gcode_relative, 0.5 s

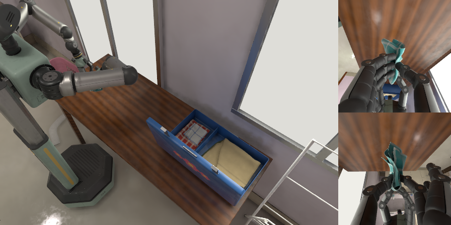R 426 9 189, -10 60 -79, -99 -15 1, 0, tips 0 -7 146, 23 77 145, 0 11 148, -23 77 145. L 417 71 202, 5 -35 -93, 99 14 0, 0, tips 0 11 145, 23 -6 146, 0 -7 146, -23 -6 145. Base. Camera -194 -1165 1452, 46 39 -80, 64 -76 0

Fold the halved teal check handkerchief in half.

T1 G91 G1 X-22.9 Y-3.5 Z-36.8 A0.0 B0.0 C0.0 S0.0
T2 G91 G1 X-23.3 Y-3.0 Z-37.0
